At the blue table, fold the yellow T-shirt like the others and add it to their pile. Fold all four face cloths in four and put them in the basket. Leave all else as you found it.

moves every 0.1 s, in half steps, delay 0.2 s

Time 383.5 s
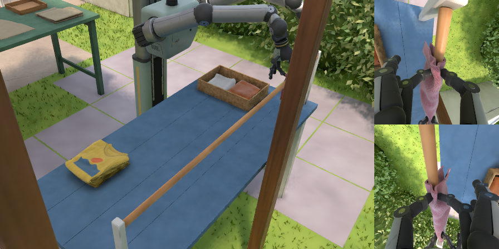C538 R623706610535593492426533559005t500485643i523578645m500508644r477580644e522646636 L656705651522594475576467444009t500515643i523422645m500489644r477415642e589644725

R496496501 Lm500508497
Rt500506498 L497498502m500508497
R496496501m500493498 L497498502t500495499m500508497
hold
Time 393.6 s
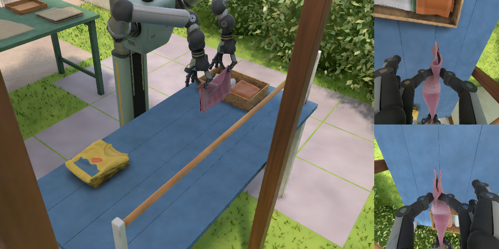C538 R526721604518598496422517560004t500486644i523577645m500508645r477578645e438637612 L557719647509598483579483442005t500513644i523422645m500490646r477415642e549638734

hold
hold
hold
hold
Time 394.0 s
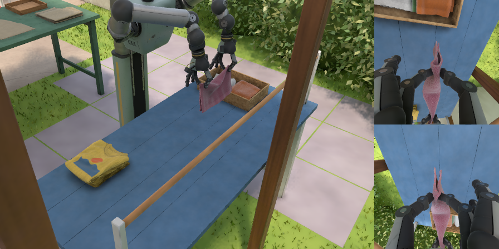C538 R525720605519598495422518560004t500486644i523577645m500508645r477578645e437637612 L556719647509598483579483442005t500513644i523422645m500490646r477415642e549637734

hold
hold
R498502501 L499502503
R498504501 L499504503
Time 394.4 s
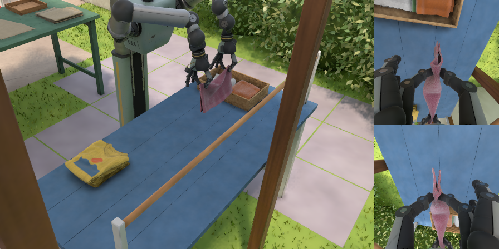C538 R525720605518598495422518560004t500486644i523577645m500508645r477578645e437637612 L557719647509598483579483442005t500513644i523422645m500490646r477415642e549637734

R498508501 L499508503
R501510502 L500510500
R501512502 L501514502
R500516500 L501516502
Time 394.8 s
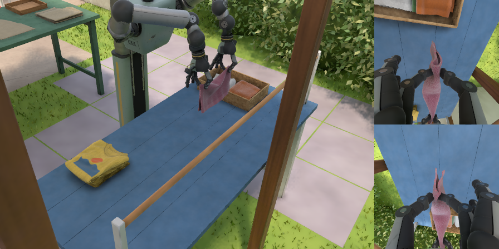C538 R525722605518598495422517560004t500486644i523577645m500508645r477578645e438637611 L557720647509598483579483442005t500513644i523422645m500490646r477415642e549638734

R500520500 L499520503501500502500
R500524500501500502500e508520490 L499524503
R498528501e509528484 L501528502
R498530501e507524485 L502530503
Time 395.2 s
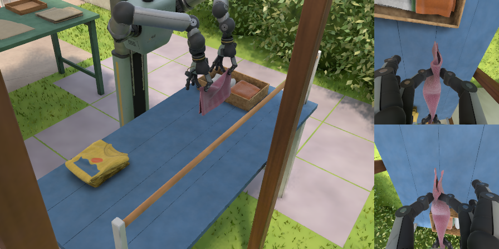C538 R525727604518598496422517560004t500486644i523577645m500508645r477578645e439640610 L557725647508598484579484441005t500513644i523422645m500490646r477415642e551640733

R497532502 L499534506
R495536503501500502500 L496538508501500502500
R492540503 L495540506
R491542504 L493542507503500501500
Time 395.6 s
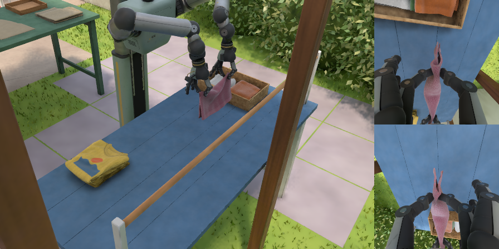C538 R524733604517598496421516560004t500486644i523577645m500508645r477578645e440645607 L557732648508598484579484441005t500513644i523422645m500490646r477415642e553644732

R487542506 L491542511
R485542510501500502500 L485542513501500502500
R484542511 L484542516
R482540512499500503500e497534485 L482540517501500502500
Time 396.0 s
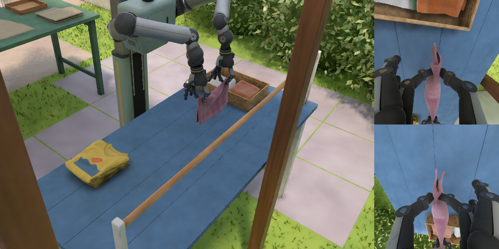C538 R522742605516599497421515560004t500486644i523577645m500508645r477578645e439649605 L555741649507599486580486441005t500513644i523422645m500490646r477415642e555648731

R479538515 L481538518
R475536517501500502500 L476534519
R475532520 L475532520501500502500
R473534521501500502500 L474532523
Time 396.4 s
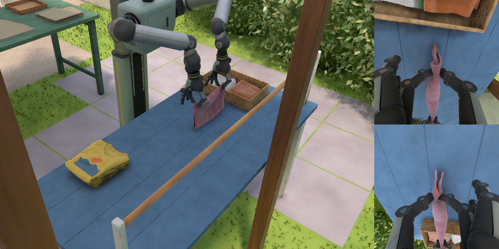C538 R518750608515599497421513560004t500486644i523577645m500508645r477578645e438655602 L551749653506599486580487441005t500512644i523422645m500490646r477415642e557652732

R472532519 L474532523503500501500e503508498
R472530519501500502500 L473530521e501504497
R470528520 L470530523501500502500
R470528523499498503500 L471530525502500503500
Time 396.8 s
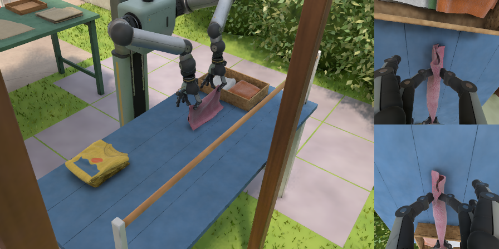C538 R512757612514599498421512560004t500486644i523577645m500508645r477578645e435658600 L546756657506599488580488441005t500512644i523422645m500490646r477415642e558654732

R471528522 L473528524
R471528522501500502500 L471526522
R471528522 L470528523
R470528523501500502500 L470528523503500501500
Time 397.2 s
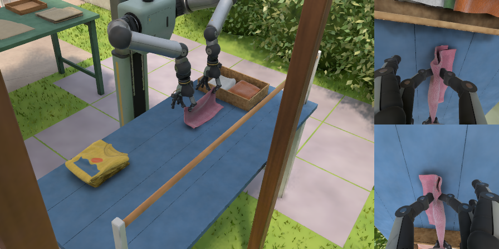C538 R506763617512599498421511560004t500486644i523577645m500508645r477578645e433661599 L540762662504599489580490441005t500512644i523422645m500490646r477415642e560657732

R471530522 L471530522
R473530521501500502500 L473530521501500502500
R474528518501500502500e493528493 L475528520501500502500
R476526519501500502500e495530493 L476526519501500502500
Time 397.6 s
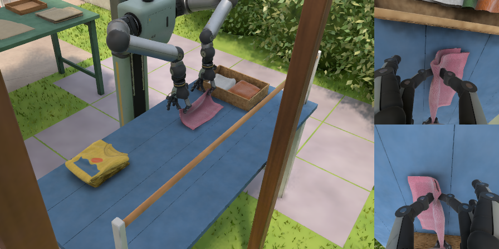C538 R500769621511599499420509560004t500486644i523577645m500508645r477578645e431664597 L534768666504599490580491441005t500512644i523422645m500490646r477415642e561661731

R480524516501500502500 L480524516
R483524514 L481524515
R485522513 L485522513501500502500
R485520510499500503500 L488518511
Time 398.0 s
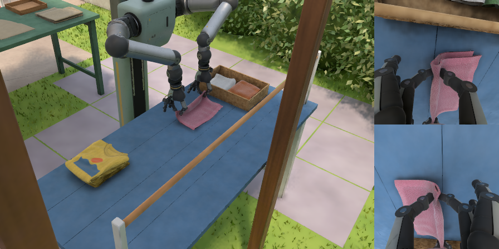C538 R495774625510599500420508560004t500486644i523577645m500508645r477578645e430669596 L529773670503599490580492441005t500512644i523422645m500490646r477415642e561664730

R488518508 L490516510
R491514508 L491514508
R493512507 L491512508
R493510505e495518496 L492510506
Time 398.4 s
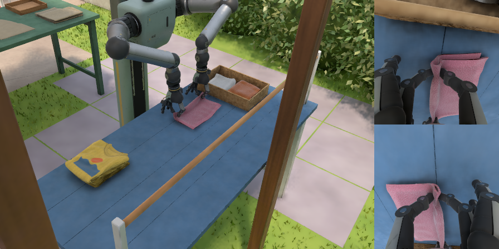C538 R493778626509600500420507560004t500486644i523577645m500508645r477578645e430671596 L527777671502600491580493441005t500512644i523422645m500490646r477415642e561666729

R495506503e492518496 L495508503
R497504502e496514498
Re496508498
L499502503
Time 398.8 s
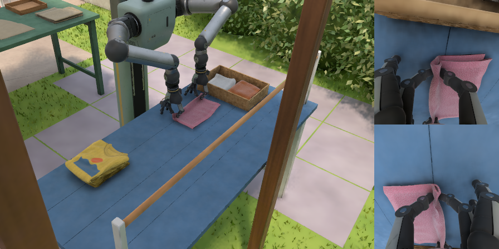C538 R492780627509600500420507560004t500486644i523577645m500508645r477578645e429674595 L526778672502600491580493441005t500512644i523422645m500490646r477415642e561667729

hold
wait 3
R498500504 L498500504503500501500
R496502505501500502500t500507498 L496500505
R493502505t500505499i500507497m500495498r500506497 L495502503t500496499i500494497m500508497r500495497
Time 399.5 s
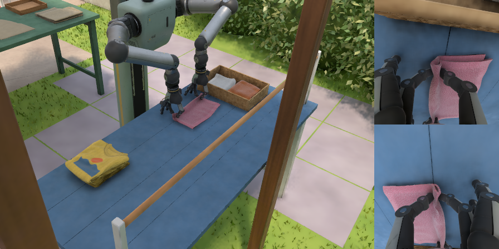C538 R492780627509600500420507560004t500486644i523577645m500508645r477578645e429675595 L526778672502600491580493441005t500512644i523422645m500490646r477415642e561668729

R493500505501500502500t500501500i500514492m500502500r500514492 L493502505501502502500t500501500i500484491m500501499r500491494
R495500506t500496501i500521487m500507502r500519489 L493502505t500505501i500482489m500494501r500485489
R496502505501500502500t500497501r500518488 L495500506t500503501m500496501
R495502506t500493501i500511492m500509502r500513490 L495500506501500502500t500506501i500489492m500493501
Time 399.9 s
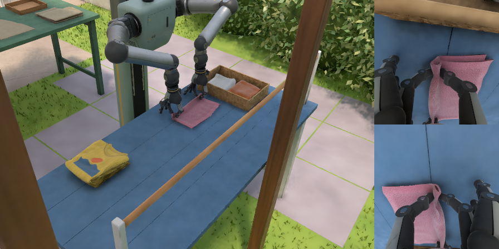C538 R491780628508600500420506560006t500486644i523586641m500510645r477586641e429675595 L525778673501600493580495440006t500513644i523413640m500489646r477409639e561668728

R493500505501500502500t500498500i500507494m500503500 L496500505t500503500i500492494m500497500r500496496e501496502
R492500506501500502500t500496500m500504500 L492502506501500502500t500505500i500494495m500495500r500497497e499496498
R491502508501500502500t500499500i500503498m500500499r500503498 L488502508501500502500t500501500m500499500e500498500
R490502510502500503500t500496500m500504500 L490502510502500503500t500504500m500496500e501500502
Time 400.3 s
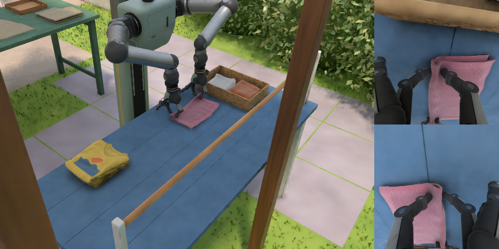C538 R490780628506600501420504560018t500482645i523601630m500517647r477599632e429675595 L524778674500600493580496440017t500518645i523399631m500483647r477400631e561667728

R490500510t500499500m500501500r500504496 L491502508t500502500m500499500
R491500508501500502500t500496500m500505500r500502498 L491502508501500502500t500505500m500495500
R490502507501500502500t500499500m500501500 L488502508501500502500t500501500m500499500
R488502508501500502500t500495500m500504500 L488500508501500502500t500504500m500496500
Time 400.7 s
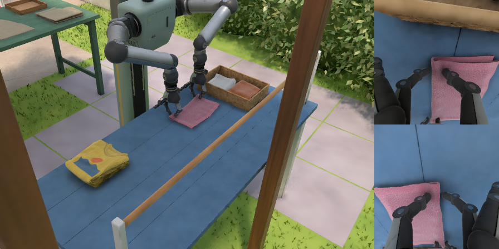C538 R488780630505600503420502560022t500479645i523603629m500519647r477602630e428675595 L522779675499600495580498440023t500521645i523398629m500481647r477397629e561667728

R490502510501500502500t500493500m500507500 L490500510501500502500t500507500m500494500
R495502506501500502500t500492500m500508500 Lt500508500m500492500
hold
R498500501
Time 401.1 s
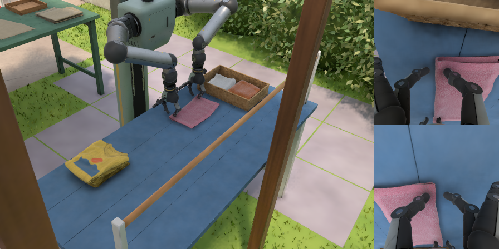C538 R486780632504600504420501560032t500474645i523603629m500524647r477602629e428675595 L520778677498600496580499440033t500526645i523398629m500476647r477397629e561667729

R498500501 L498502501
hold
hold
R499498503500498500500t500497500m500503500 L500500500500498500500t500503500m500497500
R499496503500496500500t500498500m500501500 L499498503498496501500t500502500m500499500
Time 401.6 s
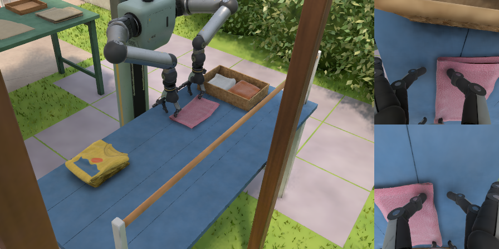C538 R486780632503600504420500560041t500470645i523603629m500529647r477602629e428675595 L520779677497600496580499440042t500530645i523398629m500471647r477397629e561668728

R498490501500492500500t500496500m500504500 L499494503498492501500t500504500m500497500
R498486501500490500500 L499490503500490500500
R500480500500486500500 L499484503500486500500
R503476501501482502500m500501500 L499482503498482501500
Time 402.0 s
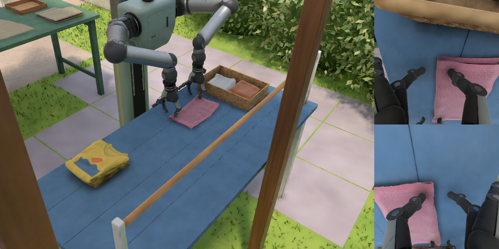C538 R486778632503600504417500557046t500468645i523603629m500531647r477602629e427674595 L520778677497600495582500443046t500533645i523398629m500469647r477397629e561667729

R506470501501478502500 L501478504498478501500m500499500
R508466497501474502500 L499474503498474501500
R513462494501470502500 L497470502498470501500
R519460492500468500500e514466510 L497468502500466500500
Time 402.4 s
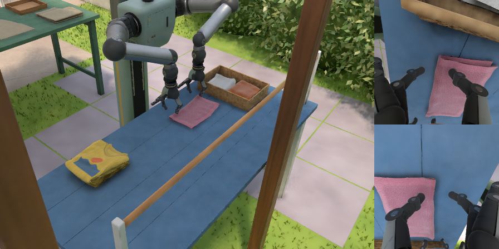C538 R487772631502600505410499544049t500466645i523603629m500533647r477602629e427670596 L520773677497600494590500456049t500534645i523398629m500468647r477397629e563665732

R526462492498466501500e520470508 L497466499498466501500
R532462490499462503500e528472510 L497464495498464501500
R536468490501462502500e532476512 L494466492498464501500
R540472487501464502500 L491468487498464501500
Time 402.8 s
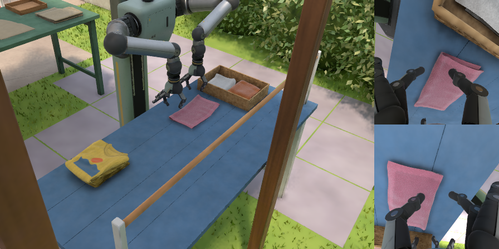C538 R492764629499600506402498520049t500466645i523603629m500533647r477602629e431664597 L519765677498600492598500480049t500534645i523398629m500467647r477397629e563662734

R544478489501464502500 L489474481498462501500
R548482492501464502500 L489478476497462499500e485488481
R549488493501464502500 L486486473497464499500e480490475
R548490496501462502500 L483492468498464501500
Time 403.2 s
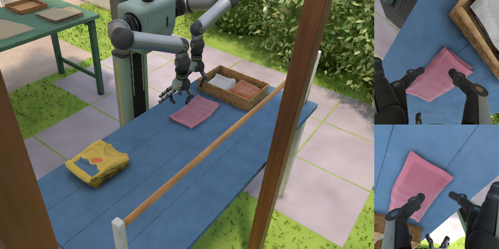C538 R501758626496600506400497492049t500466645i523603629m500533647r477602629e440660600 L518759673500600491600501508049t500534645i523398629m500467647r477397629e561659732

R549496500500464500500 L483498468498464501500
R551502504500464500500 L485502467498462501500
R549506508501464502500 L485506467498464501500
R548508513501462502500 L483508468497464499500
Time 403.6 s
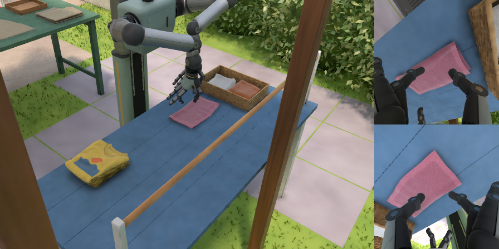C538 R512756625493600506407496465049t500466645i523603629m500533647r477602629e451658605 L514757666502599489594502535049t500534645i523398629m500467647r477397629e556660725

R544512518500464500500 L484510470497466499500
R542514522500466500500 L485510471497466499500
R536516524501470502500 L486510473497468502500
R527516522500472500500 L487510477498472501500e477496477
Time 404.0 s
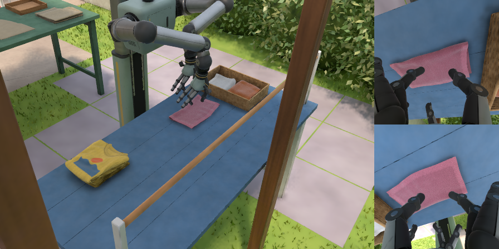C538 R522758628491599504420495440049t500466645i523603629m500533647r477602629e463658611 L511759659504599489581503559049t500534645i523398629m500467647r477397629e552663718

R521514520500476500500 L489510481497478499500e475482481
R516512520500480500500 L490508482497480499500e479488483
R514510517500484500500 L494506487498484501500
R510508515500488500500 L496504491500488500500
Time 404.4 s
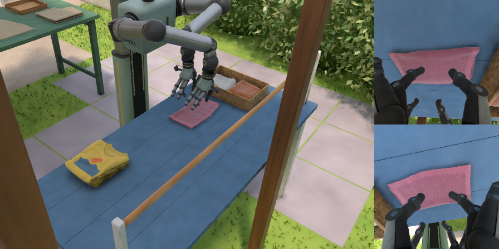C538 R528761632489599503434495425049t500466645i523603629m500533647r477602629e470659616 L509761654506599489567504574049t500534645i523398629m500467647r477397629e547662714

R507506510500492500500 L495504496500492500500
R502504506 L496502498
R499502503500498500500 L499502498498498501500
hold
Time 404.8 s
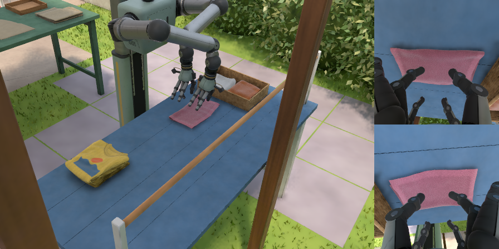C538 R530762634488599502440495420049t500466645i523603629m500533647r477602629e473659618 L508761652506599489561505579049t500534645i523398629m500467647r477397629e546663712

hold
hold
R498504501 L498504501
R498508501 L498510501
R498516501 L498518501
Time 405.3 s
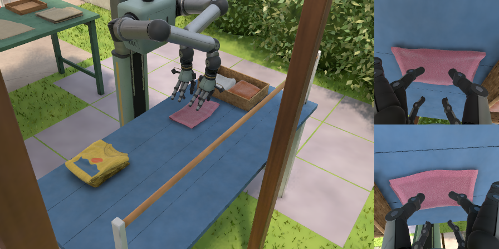C538 R530763634488599502440495420049t500466645i523603629m500533647r477602629e473659618 L508761651506599489560506580049t500534645i523398629m500467647r477397629e546663713

R497524502 L499524498
R497532502 L499528498
R497536502 L498532497
R498536501 L498536497
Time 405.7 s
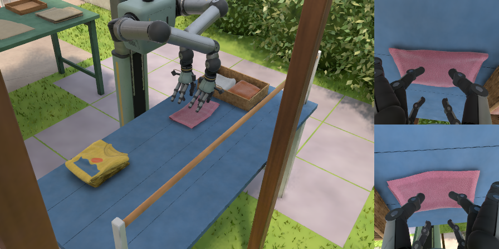C538 R530766634488599502440495420049t500466645i523603629m500533647r477602629e474662617 L508765651506599489560506580049t500534645i523398629m500467647r477397629e546666711

R498536501e508518502 L498536497
R498536504e506514501 L498536497499500498500
R498534504 L501534497
R497532502 L499530498
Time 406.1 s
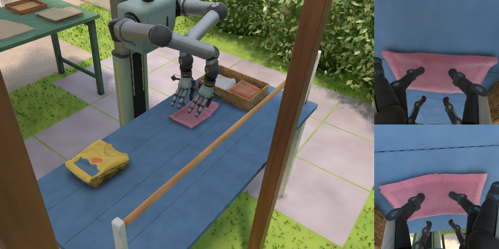C538 R530774635488599502440495420049t500466645i523603629m500533647r477602629e475666617 L508773650506599489560505580049t500534645i523398629m500467647r477397629e545671709

R498526501 L499526498
R498518501 L499520498
R498512501 L500512500
Rt500499500
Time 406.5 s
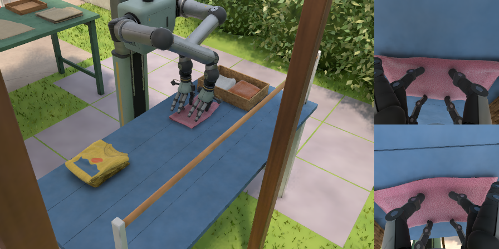C538 R529780635488599502440495420049t500466645i523603629m500533647r477602629e477669617 L508779649507599488560505580050t500534645i523398629m500467647r477397629e544675708

L498506501
hold
hold
Rt500501500m500498500 Lt500498500m500501500
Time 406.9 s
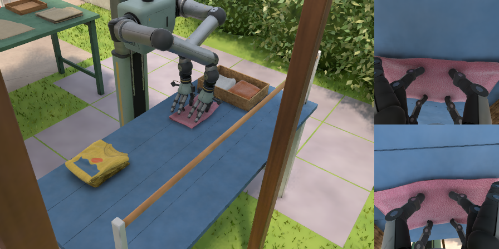C538 R529781635489599502440495420049t500466645i523603629m500533647r477602629e476670617 L508780649507599489560505580050t500535645i523398629m500467647r477397629e544675708

R498504501t500505499i500499501m500493499r500499501 Lt500497500i500501501m500505499r500501501
Rt500510498i500496503m500485497r500494505 Lt500492498i500504504m500513497r500505504
Rt500514497i500493506m500480495 Lt500486497i500506505m500520495r500506505
Rt500513497i500493505m500483495r500494505 Lt500486497i500506505m500518495r500506505
Rt500509499i500494505m500492498r500494505 Lt500488498i500506505m500512497r500506505
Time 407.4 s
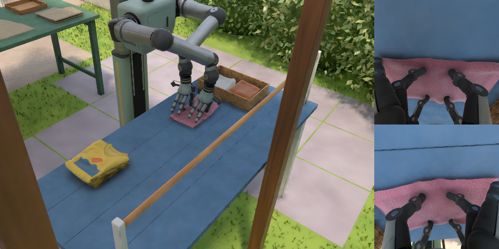C538 R529781635489599502440495420031t500472644i523599632m500521644r477598633e476670617 L508780649507599489560505580035t500530644i523400632m500478644r477401632e544675708

Ri500495504m500499501r500494504 Lt500493500i500505504m500505500r500506504
Rt500500501i500499501m500504502r500498501 Lt500498501i500502501m500498502r500502501
Rt500495502i500505496m500509503r500505496 Lt500504502i500496496m500491503r500495496
Rt500492502m500512503r500510492 Lt500508502i500491493m500487503r500491493
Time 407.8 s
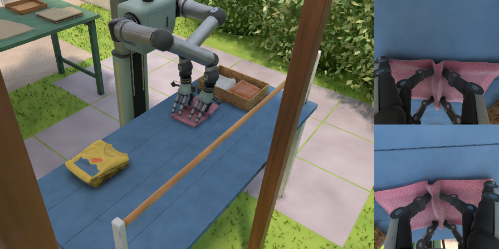C538 R529781635488599502440495420018t500480643i523594637m500515643r477592637e477670617 L508780649507599488560505580017t500521643i523407637m500486643r477407636e544676708

Rt500491502i500507494m500511503r500509493 Lt500508502m500487503
Rt500491502i500505495 Lt500509502i500495496m500489502r500495496
Rt500492502m500505501 Lt500508502m500492502
Lt500508502m500494501
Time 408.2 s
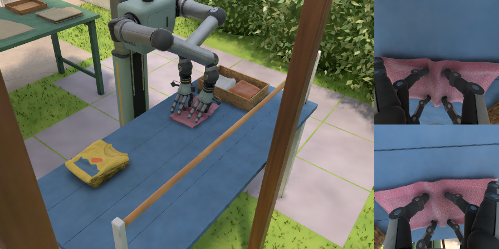C538 R529781635488599502440495420034t500474644i523600631m500526646r477602630e476670617 L507780649507599488560505580033t500525644i523398630m500474646r477399630e544675708

Rt500498501m500500501 Lt500503501m500499500
Rt500504499i500500501m500492498r500499501 Lt500498500m500505499
Rt500510498i500497503m500485496r500496504 Lt500493499i500504503m500513497r500505504
Rt500514496i500494505m500479493r500494505 Lt500488497i500506505m500520495r500506505
Ri500494505r500493506 Lt500487496i500506505m500519494r500506505
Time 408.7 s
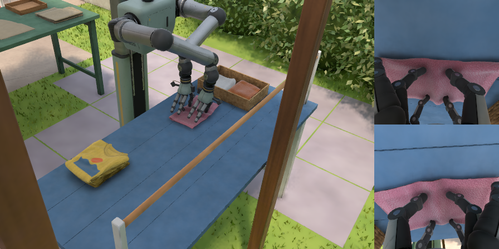C538 R529781635489599502440495420034t500473645i523602629m500524646r477602629e476670617 L507780649507599488560505580036t500527644i523398629m500473646r477398629e544675708

Rt500509498i500494505m500491498r500494505 Lt500488497i500506505m500514496r500506505
Rt500505500i500495504m500497501r500495504 Li500506505m500507499r500506505
Rt500502501i500498501m500501502r500499501 Lt500496500i500507505m500502501r500507505
Rt500496503i500508494m500510505r500508493 Lt500496500i500507504m500503500r500507504
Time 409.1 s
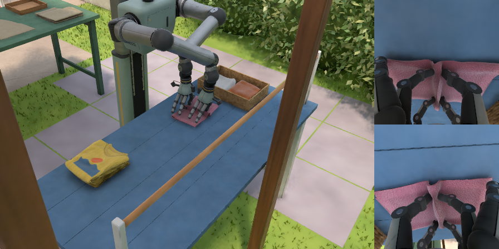C538 R529781635488599502440495420009t500483642i523595635m500510643r477595636e477670617 L508780649507599488560505580010t500516642i523405636m500489643r477405636e544676708

Rt500495503m500511504 Li500505503m500503500r500505503
Rt500497502m500507503 Li500505503m500504499r500505503
Rt500499501m500502501r500504496 Lt500492498i500506503m500510496r500506503
Rt500500501m500498500 Lt500491498m500512496
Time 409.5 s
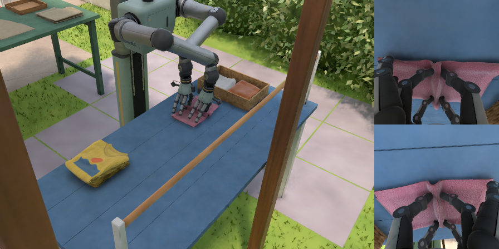C538 R529781635488599502440495420018t500482644i523601631m500517647r477599633e477670617 L508780649507599488560505580010t500516643i523412640m500488644r477412640e544675708

Rt500501500m500496499 Lt500490497i500505502m500512495r500505502
Rt500506498i500497503m500488496r500502498 Li500505502m500513495r500505502
Rt500511496i500494505m500482493r500499501 Lt500490497i500504502
Rt500512495m500482492r500496503
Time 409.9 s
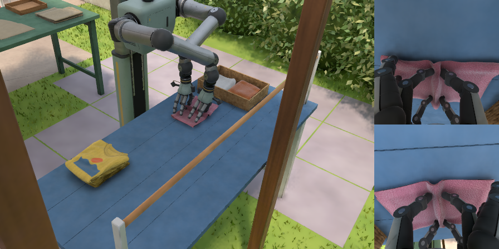C538 R529781635488599502440495420016t500482645i523602629m500516646r477598633e477670617 L508780649507599488560505580008t500514643i523419643m500488644r477419643e544675708

Rt500511496i500494505m500486494r500495504 Lm500514494
Ri500494505r500494504 Lr500501501
Ri500493505r500494504 Lm500515494
Lt500490496
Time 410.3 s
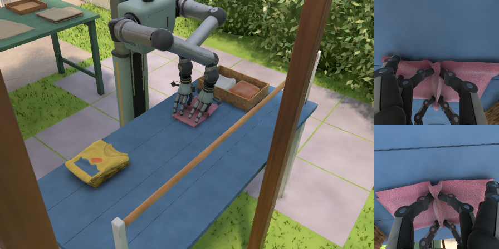C538 R529781635488599502440495420005t500486643i523596635m500509644r477594637e477670617 L508780649507599488560505580007t500513643i523422645m500488645r477422644e544675708

Ri500496503r500495503 Li500501500
Ri500495503m500486494r500495503
hold
Rt500510496i500498501r500496502
